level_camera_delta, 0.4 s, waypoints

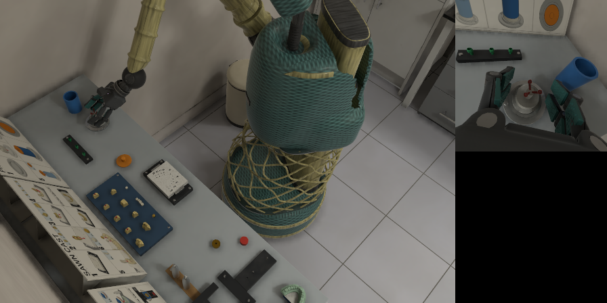R -472 1310 1062, -73 63 -26, -33 1 95, 71. Base. Camera 1361, 3 82 57, 100 -3 0

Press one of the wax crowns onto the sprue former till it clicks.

R486452479500500501490 B500500500
